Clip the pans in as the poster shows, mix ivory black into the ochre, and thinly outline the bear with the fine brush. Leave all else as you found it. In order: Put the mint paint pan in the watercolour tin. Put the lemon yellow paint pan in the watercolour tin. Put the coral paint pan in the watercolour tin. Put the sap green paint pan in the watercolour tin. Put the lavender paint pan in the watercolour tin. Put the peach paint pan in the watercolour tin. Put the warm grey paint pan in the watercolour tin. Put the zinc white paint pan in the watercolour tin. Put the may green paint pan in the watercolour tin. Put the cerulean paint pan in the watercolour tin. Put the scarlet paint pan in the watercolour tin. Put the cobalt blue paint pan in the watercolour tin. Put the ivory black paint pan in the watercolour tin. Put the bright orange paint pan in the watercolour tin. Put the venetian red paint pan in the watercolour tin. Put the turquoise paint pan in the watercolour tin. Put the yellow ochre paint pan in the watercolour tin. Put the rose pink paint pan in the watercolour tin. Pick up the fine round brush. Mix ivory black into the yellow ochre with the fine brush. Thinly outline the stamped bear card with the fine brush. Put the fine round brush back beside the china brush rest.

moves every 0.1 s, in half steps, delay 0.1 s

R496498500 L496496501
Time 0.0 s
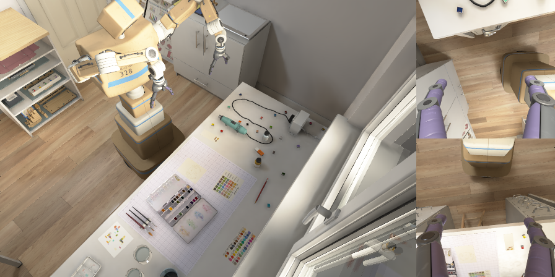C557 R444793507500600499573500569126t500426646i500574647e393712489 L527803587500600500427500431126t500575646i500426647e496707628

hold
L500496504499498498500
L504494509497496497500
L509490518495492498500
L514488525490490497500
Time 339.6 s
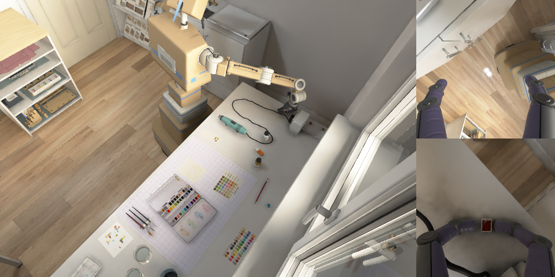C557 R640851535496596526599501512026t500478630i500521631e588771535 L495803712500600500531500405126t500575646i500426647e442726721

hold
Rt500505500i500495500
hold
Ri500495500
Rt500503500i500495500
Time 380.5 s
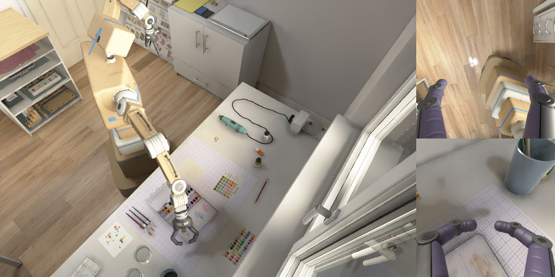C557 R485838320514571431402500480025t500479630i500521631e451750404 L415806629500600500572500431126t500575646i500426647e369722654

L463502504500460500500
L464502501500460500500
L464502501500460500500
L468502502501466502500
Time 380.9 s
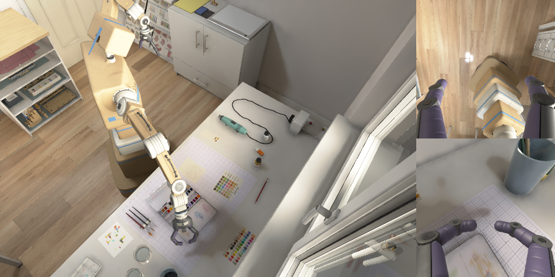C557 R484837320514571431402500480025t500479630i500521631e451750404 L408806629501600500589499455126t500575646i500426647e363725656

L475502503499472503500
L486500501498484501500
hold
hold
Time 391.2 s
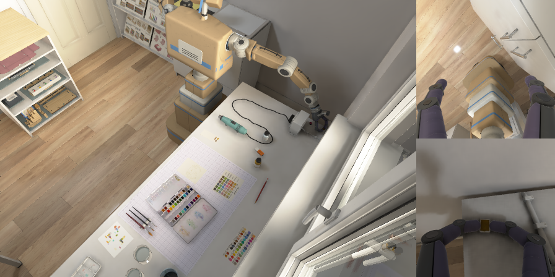C557 R696850498547571447425500434013t500484630i500513631e622764548 L469807725500600500598500522126t500575646i500426647e416727727

R499452503
R497440499
R494442496
R493456494
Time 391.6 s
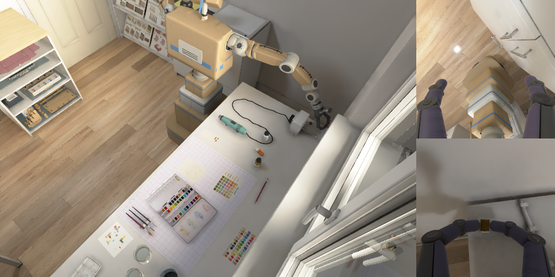C557 R697841498547571448425501433013t500484630i500513631e623754551 L469807725500600500597500522126t500575646i500426647e416727727

R495474498
hold
hold
R497496499
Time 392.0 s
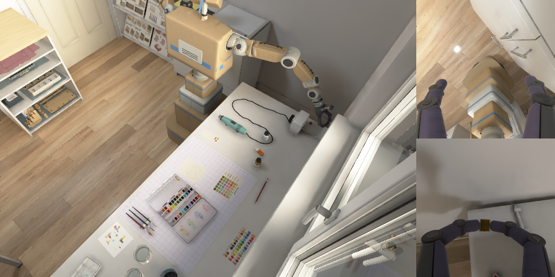C557 R696837498547571447425500434013t500484630i500513631e623751552 L469807725500600500598500522126t500575646i500426647e417727727

B500500499
B494502490
B484506473
B474511455
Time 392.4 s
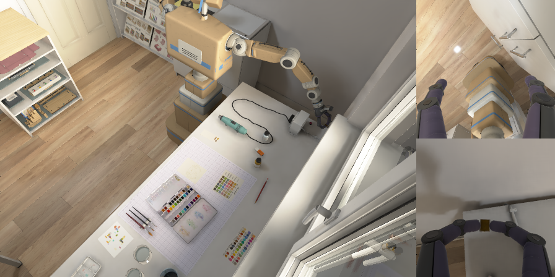C557 R693838494546571446424500435013t500484630i500513631e622751550 L471807725500600500598500520126t500575646i500426647e417727727

B466514442
B463515437
B464515438
B471512450
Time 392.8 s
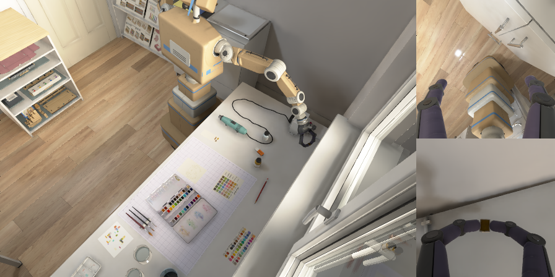C557 R651837452536571439414501450012t500484630i500513631e591751520 L474807720500600500600500502126t500575646i500426647e423728733

B479508464
B490503483
B493500489
B489498484
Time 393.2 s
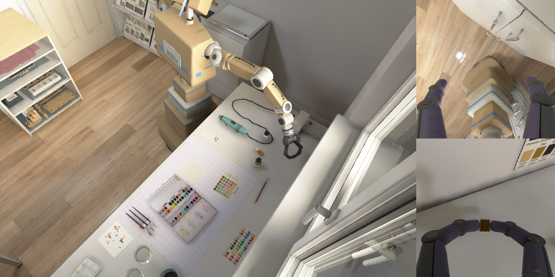C557 R635837439532571437410501456012t500484630i500513631e579751511 L476807718500600500600500496126t500575646i500426647e426727734

B482496472
B475494460
B469493450
B463493440
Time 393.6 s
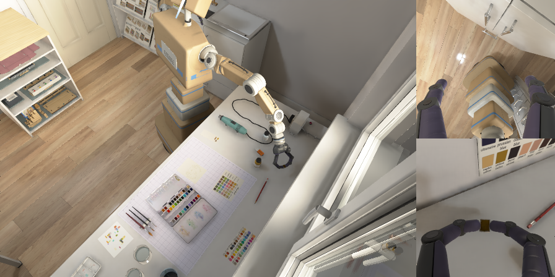C557 R608837415524571433406500466012t500484630i500513631e560751492 L482807710500600500599500484126t500575646i500426647e433727731

B458492433
B454492426
B451491421
B448491417
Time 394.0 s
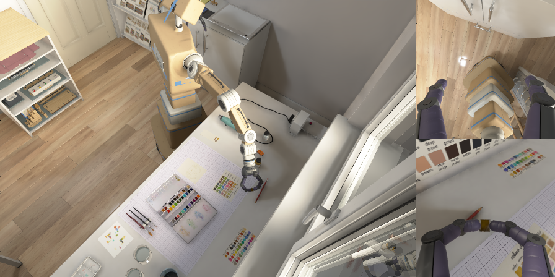C557 R552837378510571430401500486012t500484630i500513631e521751464 L489807693500600500593500464126t500575646i500426647e446727724

B448491418
B448492417
B450492420
B453492425
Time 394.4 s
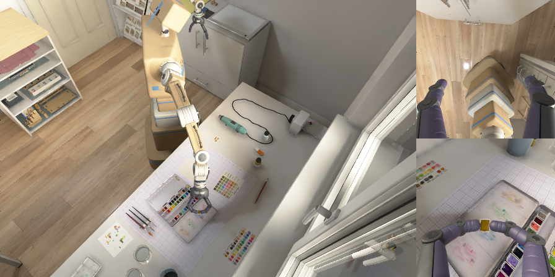C557 R490838355496571430400500507012t500484630i500513631e484751447 L493807676500600500584500446126t500575646i500426647e455728716

B457492431
B461492438
B468493448
B474495458
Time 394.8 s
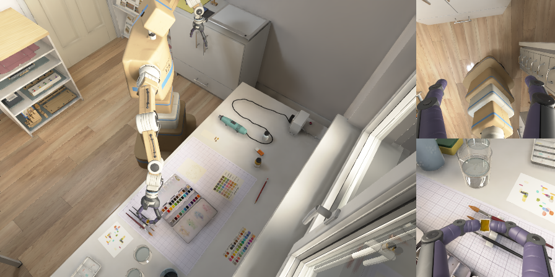C557 R430837344482571432403500525012t500484630i500513631e439751436 L493807659500600500573500431126t500575646i500426647e464728705

B481497470
B489498483
hold
hold
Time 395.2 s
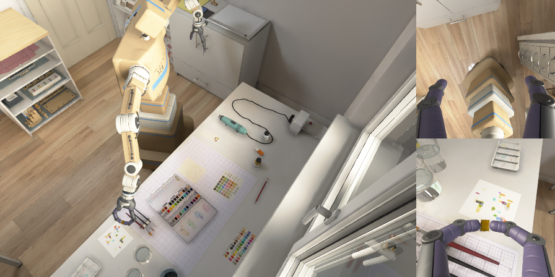C557 R405837344477571433405500533012t500484630i500513631e416751434 L492807653500600500567500426126t500575646i500426647e467728700

hold
hold
hold
R516496513502492499500
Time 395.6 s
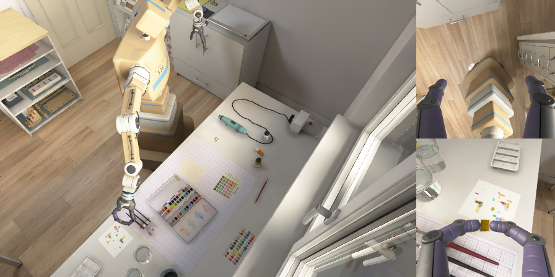C557 R405837344477571433405500533012t500484630i500513631e416751434 L492807653500600500567500426126t500575646i500426647e467727700

R537496528506484500500
R560496543511474500500
R573498553513468499500
R579500557511464500500
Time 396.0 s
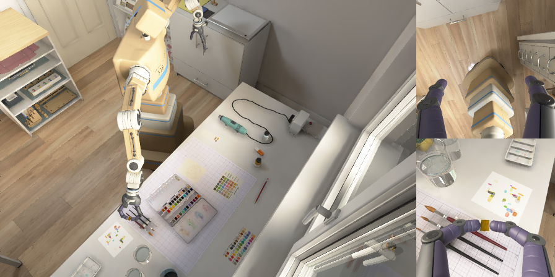C557 R415838350486574434402499519012t500484630i500513631e419746435 L492807653500600500567500426126t500575646i500426647e467727700

R581500558511464500500
R583500557508462499500
R583498557507460497500
R581500558506460498500
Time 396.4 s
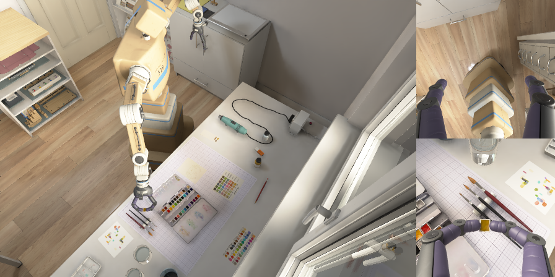C557 R432838361503578438400498493012t500484630i500513631e423738437 L492807653500600500567500426126t500575646i500426647e467727700

R581500558503462497500
R581500556500462496500
R584500559500460496500
R584500559499460496500
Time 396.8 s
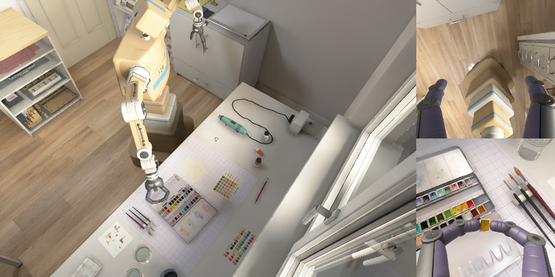C557 R450839373521579442406500466012t500484630i500513631e425734439 L492807653500600500567500426126t500575646i500426647e467727700

R583502557498462494500
R582502555495462493500
R581502556493462494500e517510500
R573504553491466493500e516516498
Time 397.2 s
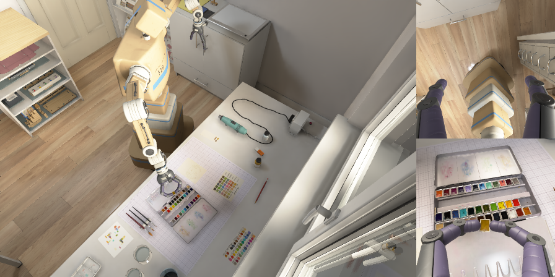C557 R468840384538576448418502442012t500484630i500513631e427734440 L492807653500600500567500426126t500575646i500426647e467727700

R566508547491468493500
R546514533491476495500
R527516519494484496500
hold
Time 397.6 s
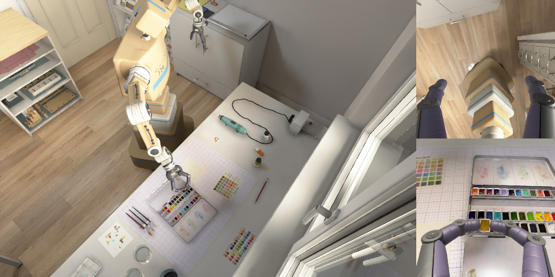C557 R481843393551572452431500427012t500484630i500513631e430738439 L492807653500600500567500426126t500575646i500426647e467727700

R501500502
hold
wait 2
R496498501
R494498500
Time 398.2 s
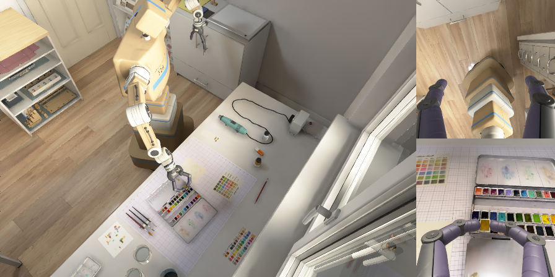C557 R482844393552571453433500426012t500484630i500513631e430740438 L492807653500600500567500426126t500575646i500426647e467727700

hold
hold
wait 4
R501506502
R501514502
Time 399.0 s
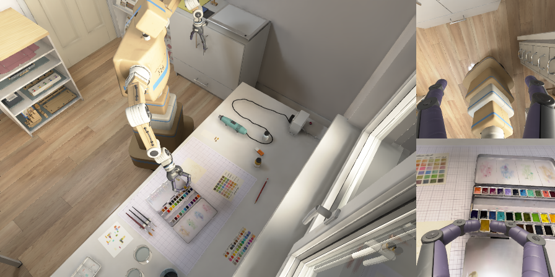C557 R481844393552571453433500426012t500484630i500513631e429741438 L492807653500600500567500426126t500575646i500426647e467727700

R501514502
R499508503
hold
hold
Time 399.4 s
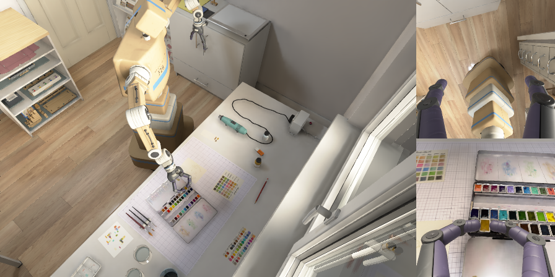C557 R482847393552571453433500426012t500484630i500513631e429743437 L492807653500600500567500426126t500575646i500426647e467727700

R498496501
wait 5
Ri500499500
Rt500501500i500499500
Rt500498500i500502500
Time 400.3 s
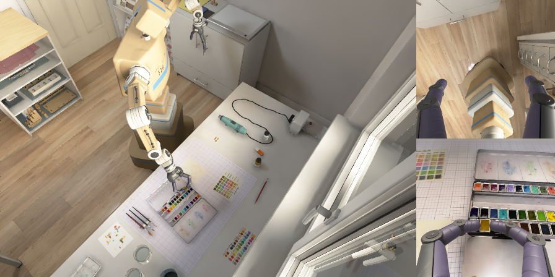C557 R481847393552571453433500426013t500484630i500514631e429743437 L492807653500600500567500426126t500575646i500426647e467727700

Rt500497500i500503500
hold
Rt500498500
hold
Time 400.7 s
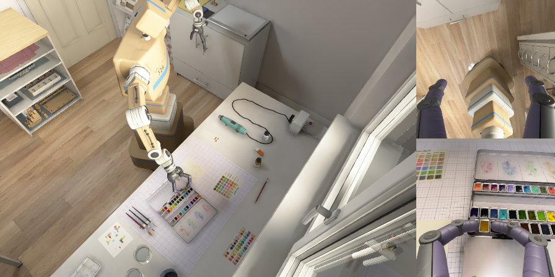C557 R481847393552571453433500426018t500481630i500516631e429743437 L492807653500600500567500426126t500575646i500426647e467727700

Rt500501500
Rt500501500
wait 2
R498492501t500502499i500497499
R499490503t500504498i500495497
Rt500504498i500494497
R499494503t500503499i500495498
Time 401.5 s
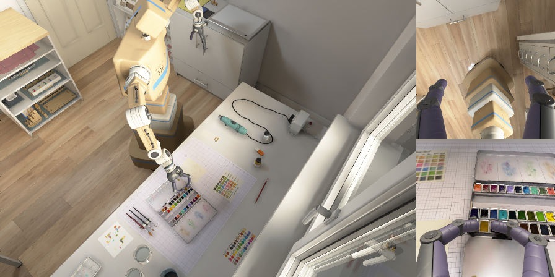C557 R482847393552571453433500426014t500484629i500514630e429743437 L492807653500600500567500426126t500575646i500426647e467727700

Rt500500502i500502502
Rt500500501i500500501
Rt500503501i500498502
Rt500505500i500496501
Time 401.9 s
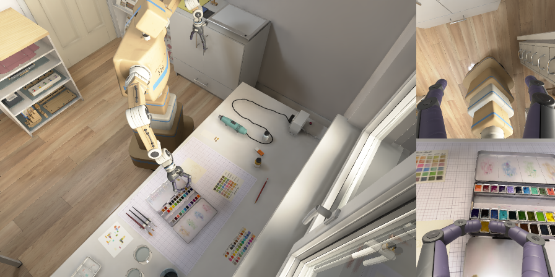C557 R482846393552571453433500426009t500486630i500512630e429742437 L492807653500600500567500426126t500575646i500426647e467727700

Rt500505500i500496501
Rt500504500i500495500
Rt500504500i500495500
R499498503t500504500
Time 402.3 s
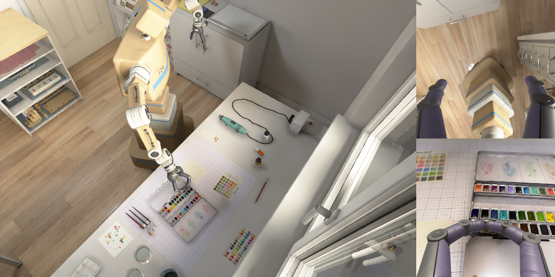C557 R482846393552571453433500426000t500492630i500507631e429742437 L492807653500600500567500426126t500575646i500426647e467727700

R499502503t500500499i500498499
R498504501t500501498i500495497
R498504501t500502498
R499504503i500495497
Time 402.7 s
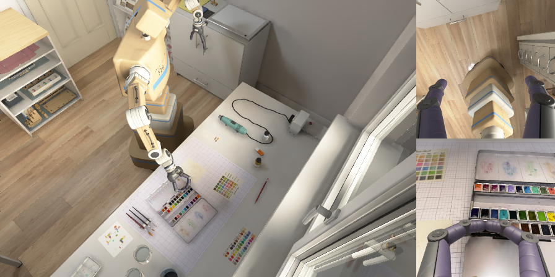C557 R482847393552571452433500426000t500492629i500505631e429743437 L492807653500600500567500426126t500575646i500426647e467727700

Rt500504499i500494497
Ri500493497
hold
hold
R489484500505500502500t500503498
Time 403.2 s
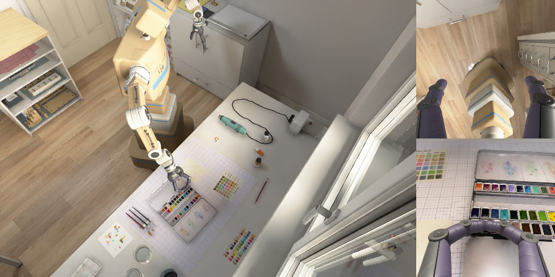C557 R482847393552571452433500426000t500493629i500505630e429744437 L492807653500600500567500426126t500575646i500426647e467727700

R476466494509502505500
R450452483512504508500t500502498i500497497
R421450475516506513500t500498500i500503499
R402454470520508513500t500495501i500507500
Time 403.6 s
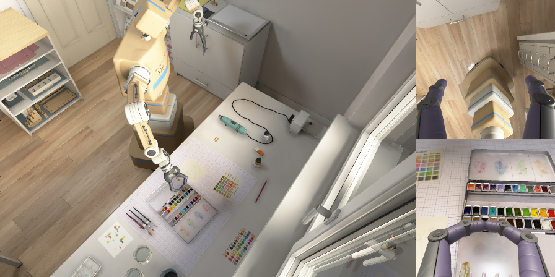C557 R475841391548576457431502427000t500492629i500505630e428737439 L492807653500600500567500426126t500575646i500426647e467727700

R397460468521508515500t500495501i500507501e486462514
R394464467522508517500t500494500i500507500
R396466466520508518500t500495500i500506500
R394466467520510518500t500496500i500505500
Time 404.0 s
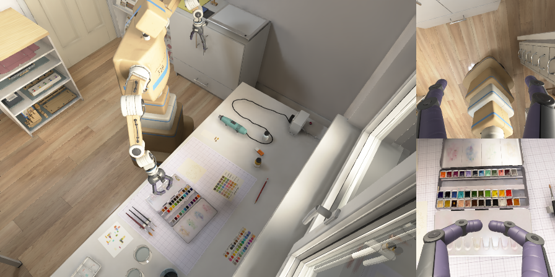C557 R454834385537587466427505432010t500486630i500513631e425728442 L492807653500600500567500426126t500575646i500426647e467727700

R394464467520510518500t500496500i500505500
R395464469518510519500t500497500
R397466468518508519500t500496500i500504500
R397466468518510519500
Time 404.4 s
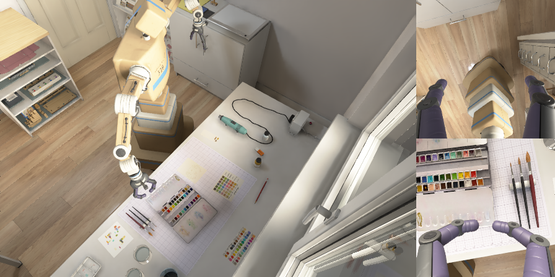C557 R432828378524594477422504437020t500481630i500518630e419727441 L492807653500600500567500426126t500575646i500426647e467727700

R397466468518510519500t500496500i500504500
R399468469517510517500
R410472474515508516500i500503500
R432478480512506514500t500499500
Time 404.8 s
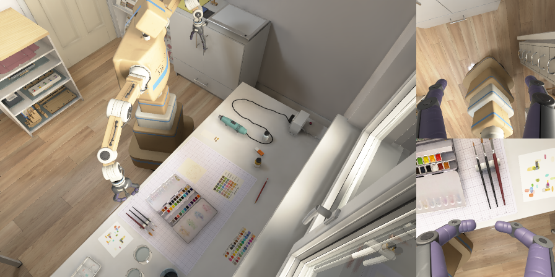C557 R411822371511599488418503443028t500477630i500522631e410733439 L492807653500600500567500426126t500575646i500426647e467727700

R452482487507504512500i500501500
R474488493
R488494498501502502500
R496496501
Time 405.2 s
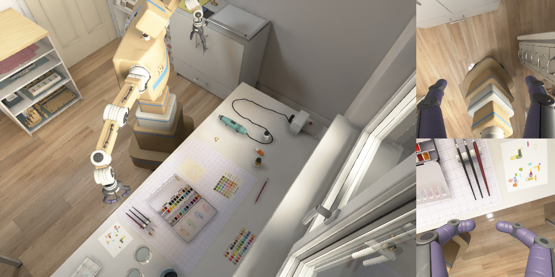C557 R402819369505600493416500445030t500477630i500523631e405740436 L492807653500600500567500426126t500575646i500426647e467728700

hold
hold
B503501505
B510503515
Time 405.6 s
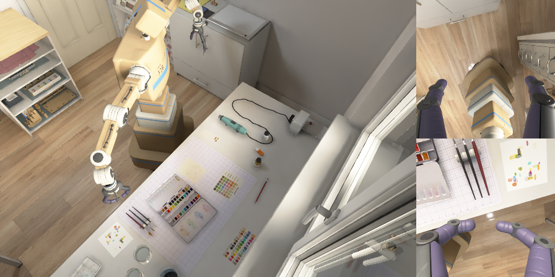C557 R402819369505600493416500446030t500477630i500523631e405740436 L492807653500600500567500426126t500575646i500426647e467727700

B518506528
B526508540
B532510550
B538513560
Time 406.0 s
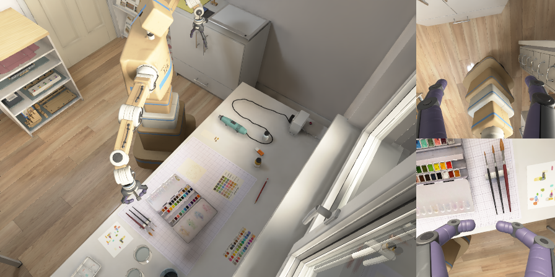C557 R429819370506600493421500438030t500477630i500523631e422740437 L493807661500600500574500432126t500575646i500426647e465728704

B543516567
B548517575
B550518579
B552519582
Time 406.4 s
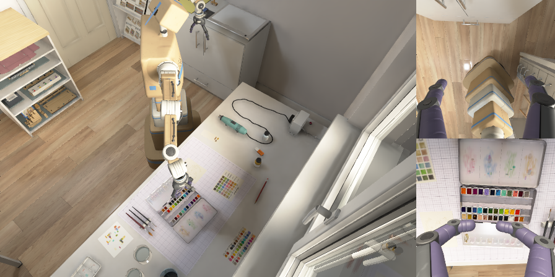C557 R488819381507600495435500424030t500477630i500523631e465740445 L494807679500600500585500448126t500575646i500426647e458728716

B553520583
B553520584
B550518579
B548517575
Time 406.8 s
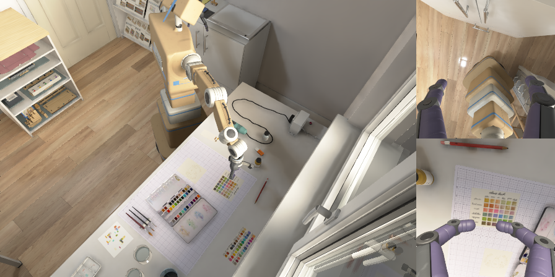C557 R554819410507600496455500411030t500477630i500523631e516740467 L490807701500600500595500470126t500575646i500426647e446728728

B544515568
B539514562
B533512553
B527509543
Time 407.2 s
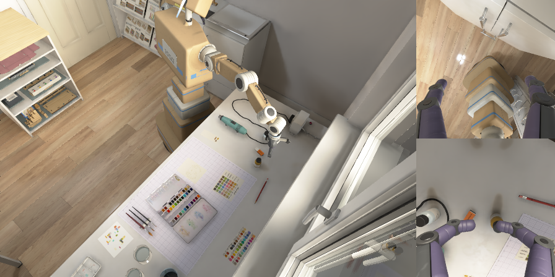C557 R601819444508600498472500404030t500477630i500523631e555740493 L483807717500600500599500488126t500575646i500426647e434728736

B520506531
B512504519
B507501510
B510498514
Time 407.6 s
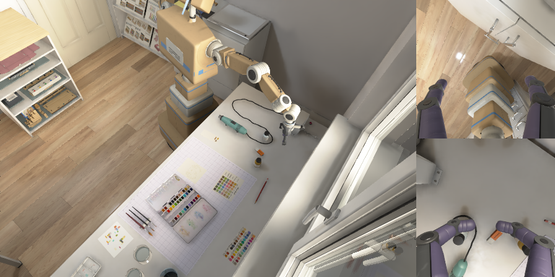C557 R618819460508600498480500402030t500477630i500523631e571741509 L479807723500600500600500496126t500575646i500426647e428727738

B519494529
B530491546
B538489558
B542489564
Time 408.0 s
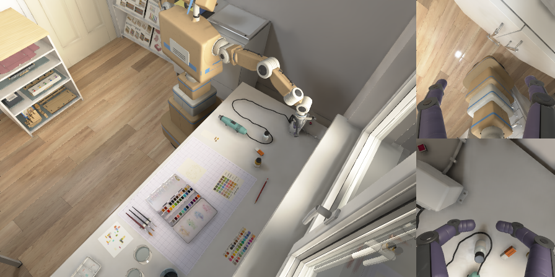C557 R641819478509600500490501401030t500477630i500523631e586741520 L477807726500600500600500506126t500575646i500426647e426727737

B538490558
B531491548
B520494531
hold
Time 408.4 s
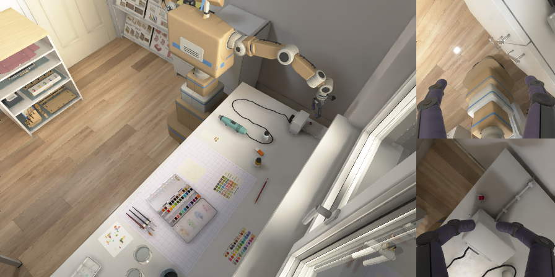C557 R674819511508600500505500400030t500477630i500523631e615740545 L474807731500600500598500521126t500575646i500426647e421728733

hold
hold
hold
hold
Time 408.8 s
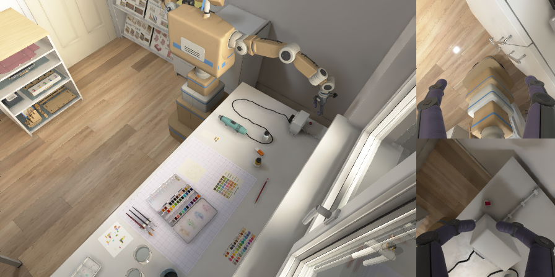C557 R676819513509600501506500400030t500477630i500523631e619740549 L473807731500600500598500522126t500575646i500426647e420728733

hold
hold
hold
hold
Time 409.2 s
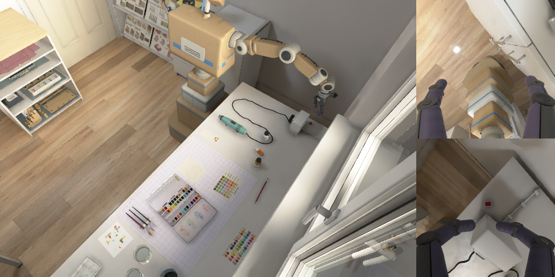C557 R676819513508600501506500400030t500477630i500523631e619740549 L473807731500600500598500522126t500575646i500426647e420727733

hold
R506512493
R514530488
R512548491
R505554496
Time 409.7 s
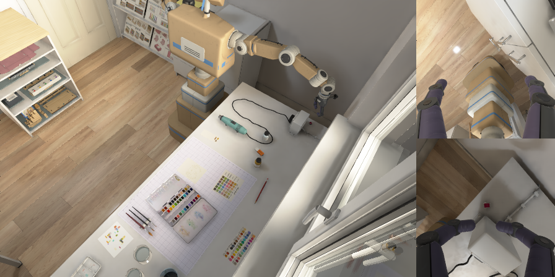C557 R678822512508600501506500400030t500477630i500523631e619746547 L473807731500600500598500522126t500575646i500426647e420727733

R497558499
R497556499
R495556498
R496556500
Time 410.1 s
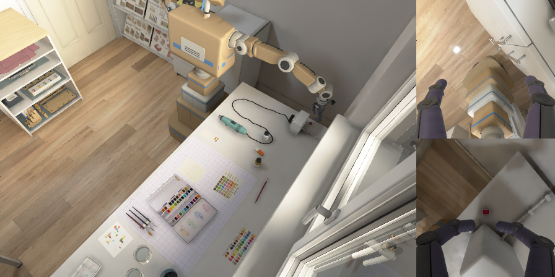C557 R679834512508600501506501400030t500477630i500523631e620755546 L473807731500600500598500522126t500575646i500426647e420728733

R497546499
R497536499
R497516499
hold
